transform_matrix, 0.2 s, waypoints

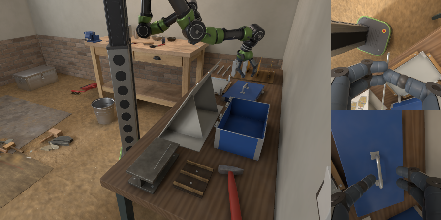R 625 -161 132, 25 -18 -95, 73 -60 31, 34, tips 0 -26 145, 12 25 146, -12 25 146. L 356 143 249, -20 -4 -98, 96 20 -21, 0, tips 0 5 127, 12 -5 131, -12 -5 130. Base. Camera 50 -1261 551, 7 87 -50, 100 -9 -2
right matrix: 0.629 0.734 0.255 0.625 0.777 -0.605 -0.176 -0.161 0.025 0.308 -0.951 0.132; gripper: 0.034; thumb: 0.000 -0.026 0.145; index: 0.012 0.025 0.146; middle: -0.012 0.025 0.146
left matrix: -0.201 0.959 -0.202 0.356 0.980 0.196 -0.043 0.143 -0.002 -0.206 -0.979 0.249; gripper: 0.000; thumb: 0.000 0.005 0.127; index: 0.012 -0.005 0.131; middle: -0.012 -0.005 0.130
base: 0.000 0.000 0.000

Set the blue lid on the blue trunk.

right matrix: 0.630 0.747 0.212 0.618 0.776 -0.609 -0.163 -0.174 0.008 0.267 -0.964 0.106; gripper: 0.033; index: 0.012 0.024 0.146
left matrix: -0.192 0.959 -0.210 0.356 0.981 0.188 -0.040 0.144 0.001 -0.214 -0.977 0.249; thumb: 0.000 -0.011 0.114; index: 0.012 0.009 0.121; middle: -0.012 0.008 0.121
